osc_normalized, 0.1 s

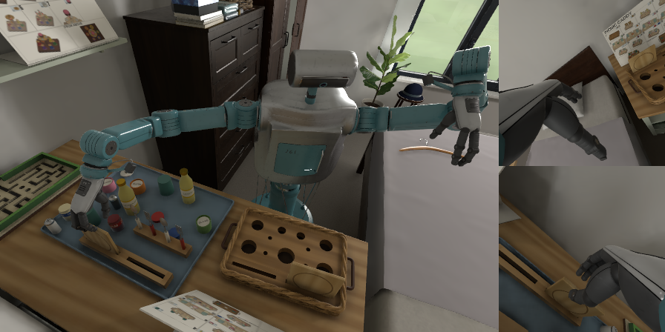R 576 -638 183, 0 0 -100, 93 -37 0, 30, tips 15 25 124, 21 70 125, 5 69 125. L 431 320 394, 0 0 -100, -100 0 0, 96, tips 15 12 123, 21 -106 124, 4 -106 125. Base. Camera 986 -222 778, -75 1 -66, -3 100 4

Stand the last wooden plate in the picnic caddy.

[-0.013, -0.078, -0.003, -0.001, -0.001, -0.006, 0.38, 0.000, 0.000, 0.000, 0.000, 0.000, 0.000, 0.000, 0.000, 0.000, 0.000, 0.000, 0.000, 0.000, 0.000, 0.000, -1.00, 0.000, 0.000, 0.000, 0.000, 0.000, 0.000, 0.000, 0.000, 0.000, 0.000, 0.000, 0.000]
